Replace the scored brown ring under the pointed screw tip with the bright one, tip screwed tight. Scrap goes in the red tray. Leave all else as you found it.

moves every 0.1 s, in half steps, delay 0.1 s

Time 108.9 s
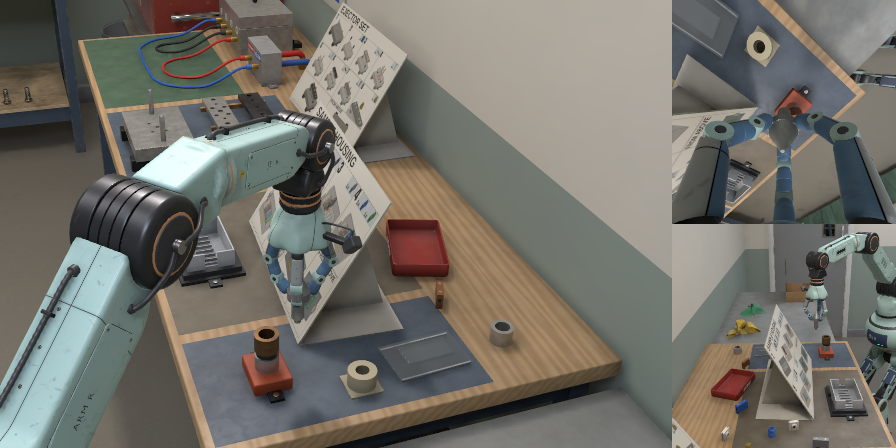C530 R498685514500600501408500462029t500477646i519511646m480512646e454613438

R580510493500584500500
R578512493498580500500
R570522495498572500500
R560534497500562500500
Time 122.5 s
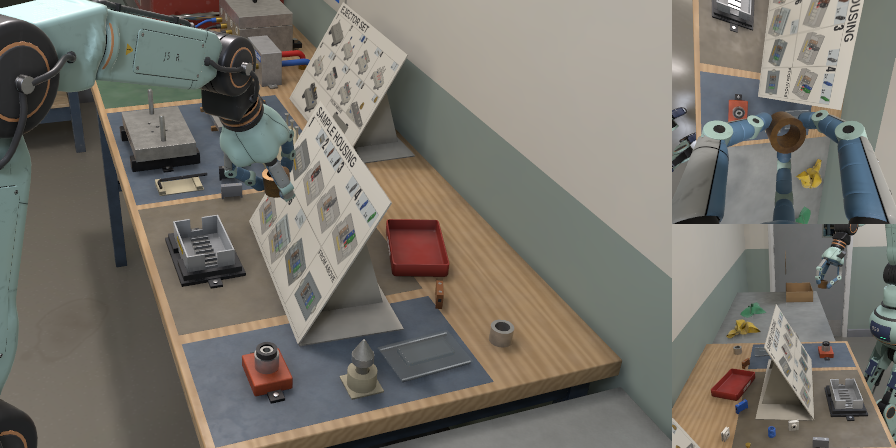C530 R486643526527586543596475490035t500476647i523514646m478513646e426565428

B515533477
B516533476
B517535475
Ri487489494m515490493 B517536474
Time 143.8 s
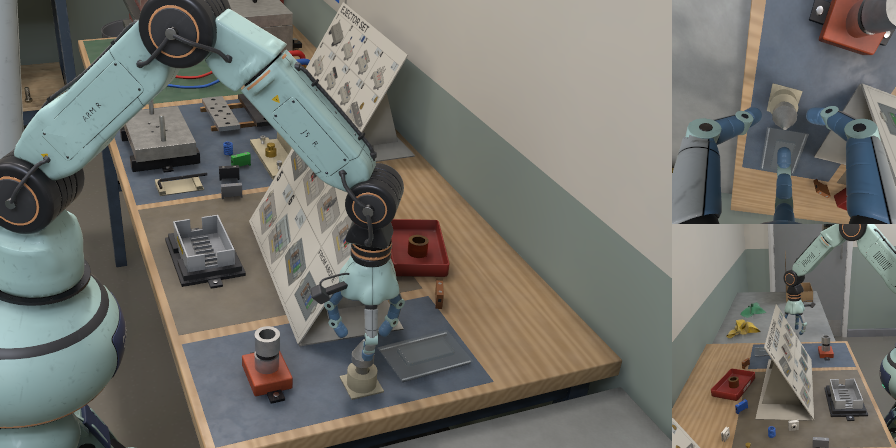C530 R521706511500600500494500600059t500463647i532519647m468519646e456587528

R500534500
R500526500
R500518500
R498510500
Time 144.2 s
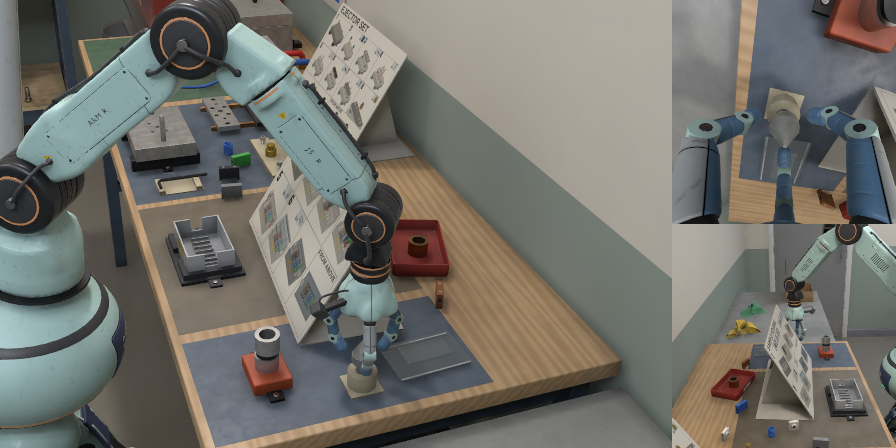C530 R521713511500600501495499600059t500463647i532519647m468519646e460591527

hold
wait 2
Rt500506500i496497500m504497500
hold
Rt500506500i496497500
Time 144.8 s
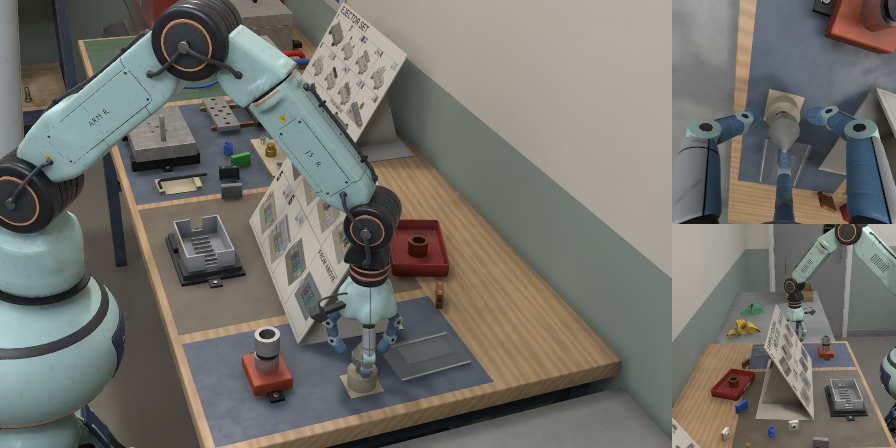C530 R521713511500600501495500600057t500464647i532518647m469518646e460591527

Rt500506500i496498500m504498500
Rt500506500i496498500m504498500
Rt500506500i496498500m504498500
Rt500506500i496498500m504498500
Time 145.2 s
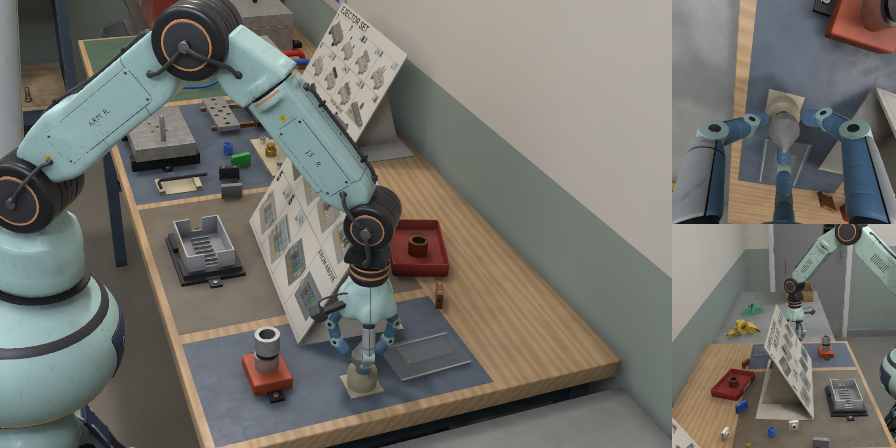C530 R521713511500600500495500600044t500472647i527515647m473515646e460591527

Rt500506500i496498500m504498500
Rt500503500i496498500m504498500
Rt500500499i496498500m504498500
Ri496497500m504498500
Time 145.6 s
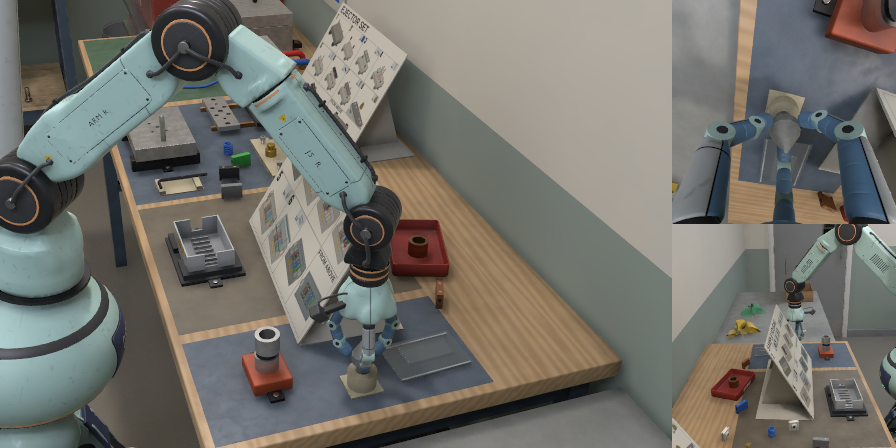C530 R521713511500600500495500600034t500477647i522513647m478513646e460591527

Rt500508498i494497498m505497498
Rt500517494i484491492m516491492
Rt500525488i474486484m526485484
R500494500t500525487i472483482m528483482
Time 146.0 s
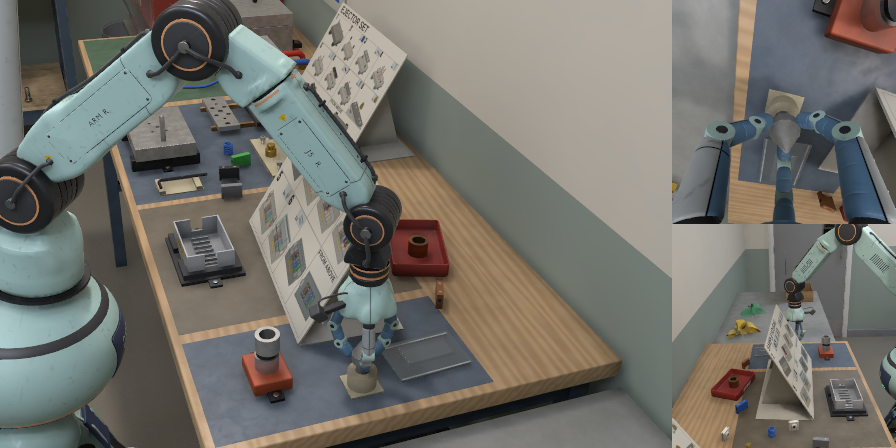C530 R521713511500600500495500600031t500478647i521512647m479512647e460591527

R500480502
R500460502i473483482
R500442500
R500430500t500523488
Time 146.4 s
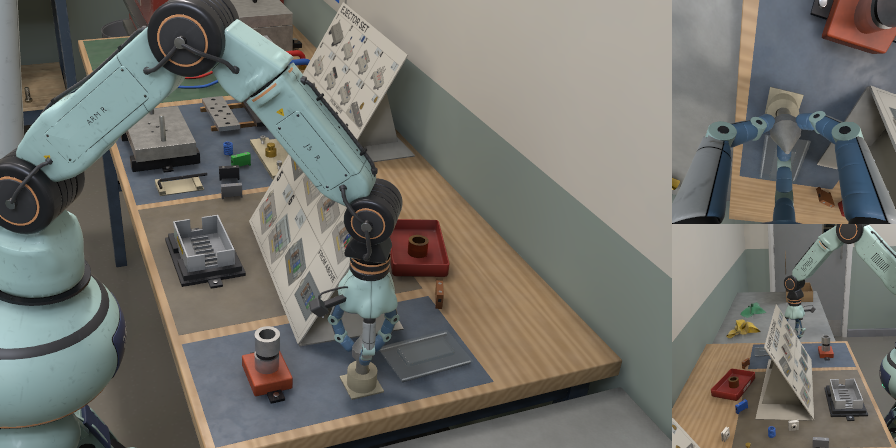C530 R521709511500600500495500600029t500479646i520512646m480512646e458589528

R500426500
R490428500500494500500
R474432502500486500500
R448442503500472500500
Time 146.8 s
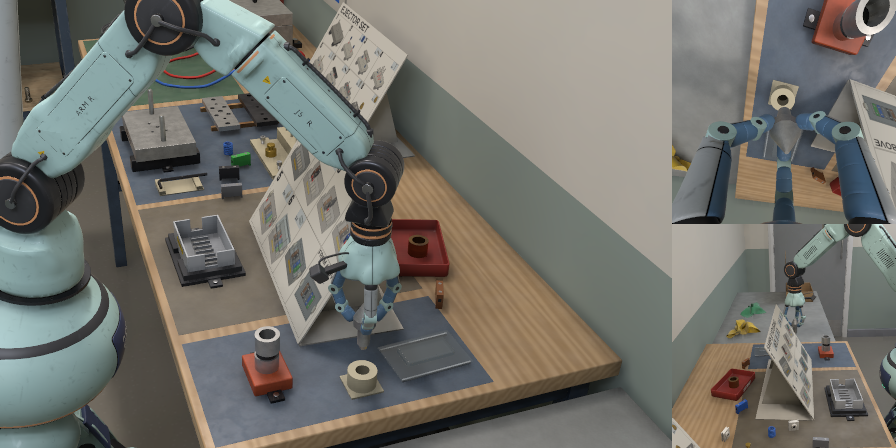C530 R520694511500600500493500600029t500479646i520512646m480512646e450582529

R422462507500458502500
R406478509500448502500
R398488511500444500500
R396494511500442500500
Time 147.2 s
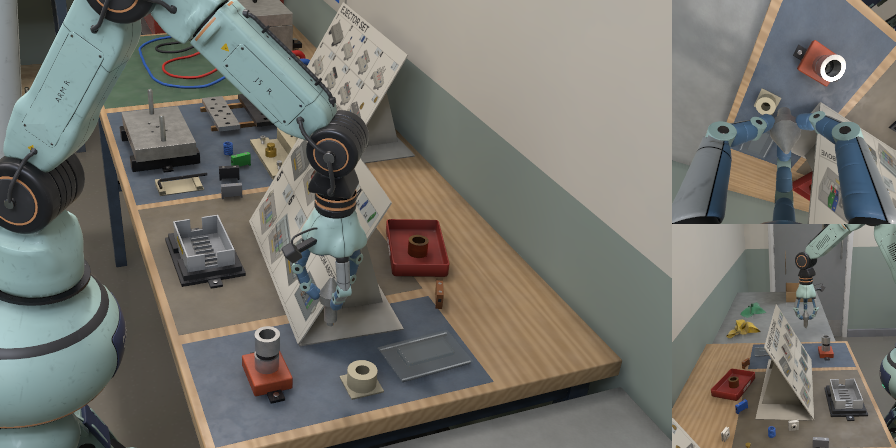C530 R505685513500600500465500594029t500479646i520512646m480512646e436572532

R404498509500446502500
R430508505500460502500
R462518503500478502500
R488516500
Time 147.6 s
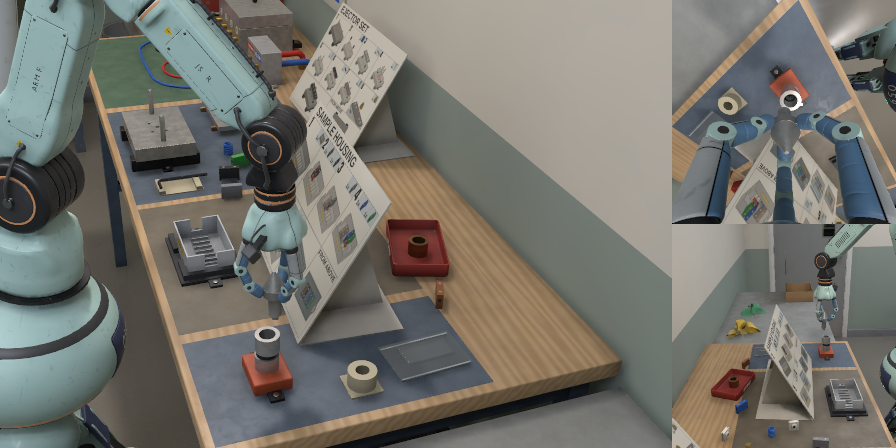C530 R485685515501600500432501574029t500479646i520512646m480512646e422566535

R498508500500498502500
hold
hold
hold
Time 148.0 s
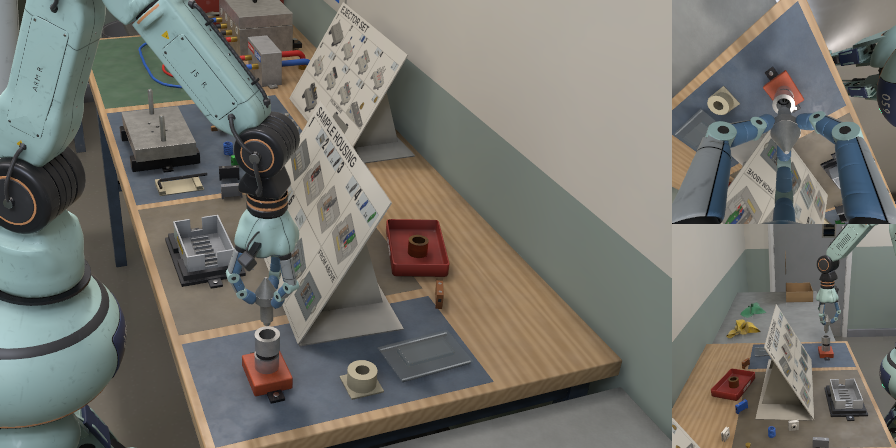C530 R483687515500600500429500571029t500479646i520512646m480512646e422566535

R502506500
R502514500i473482482m528484482
R502522500502500502500
R500530500
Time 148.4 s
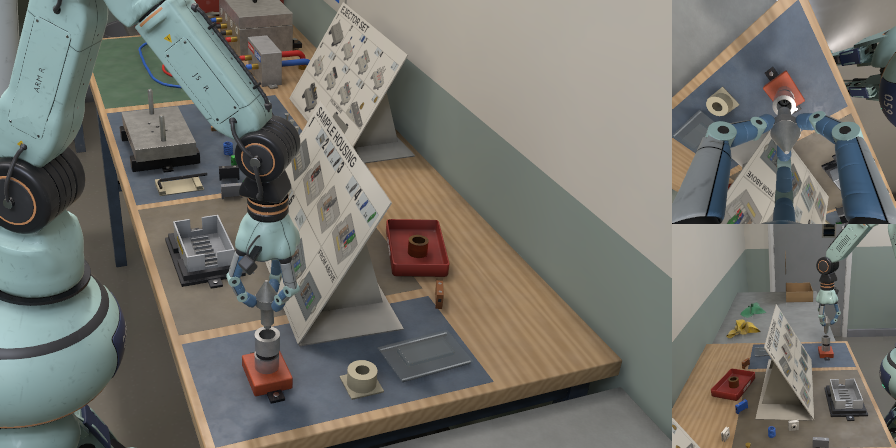C530 R483689515499600500429500571029t500479646i520512646m480512646e423566535

R500532498
R500532500
R500528500
R500524500
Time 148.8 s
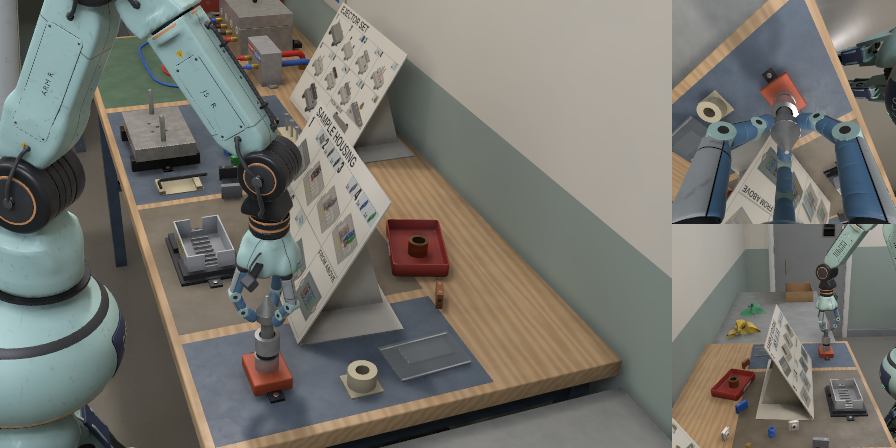C530 R483697515499600501429499571029t500479646i520512646m480512646e429569533

R500518500
R498514502
R498510502
R500504500
